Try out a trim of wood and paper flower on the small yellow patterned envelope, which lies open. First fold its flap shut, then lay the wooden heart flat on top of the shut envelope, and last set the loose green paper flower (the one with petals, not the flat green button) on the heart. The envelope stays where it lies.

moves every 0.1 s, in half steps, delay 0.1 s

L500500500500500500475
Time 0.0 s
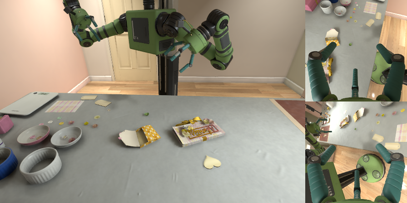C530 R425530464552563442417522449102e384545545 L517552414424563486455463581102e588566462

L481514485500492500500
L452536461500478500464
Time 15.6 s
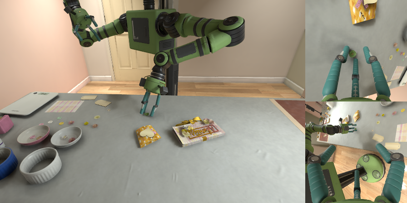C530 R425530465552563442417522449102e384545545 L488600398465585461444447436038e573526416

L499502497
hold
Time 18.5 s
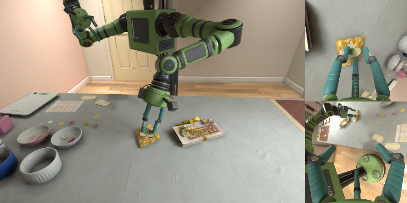C530 R425530464552563442417522449102e384545545 L490595364468588465455453424034e569527414

L515426531488494492500
L521410551483490488497
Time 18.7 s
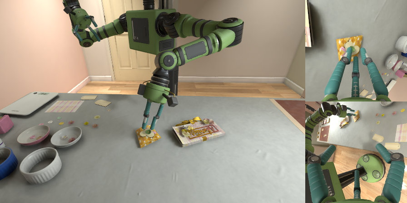C530 R425530464552563442417523449102e384545545 L491591366469588463455452424025e570526415

L527404567481488485500
L530414575481486485500
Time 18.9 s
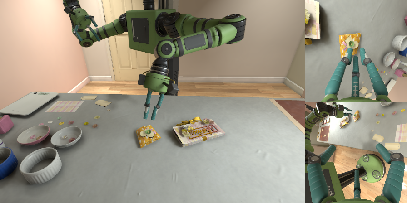C530 R425530464552563442417522449102e384545545 L492585369472587459455451425022e572524416

L529426572483488488500
L523450556489492491500
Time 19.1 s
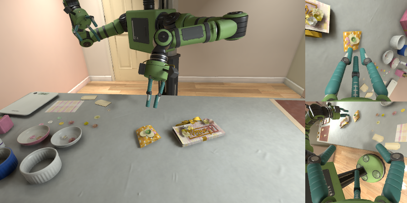C530 R425530464552562442417523449102e384545545 L495575377479585452456448427022e575521418

L514472533
L505490513499498497500
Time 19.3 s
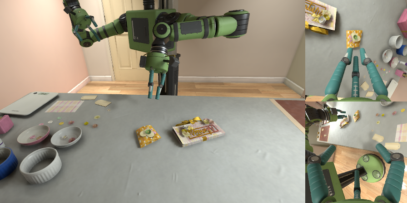C530 R425530464552562442417522449102e384545545 L497571382483584448456446428022e576520419

hold
hold
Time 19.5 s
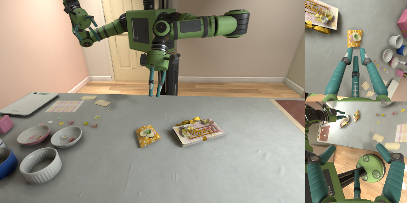C530 R425530464552562442417522449102e384545545 L497570383483584448456446428022e576519419

hold
hold
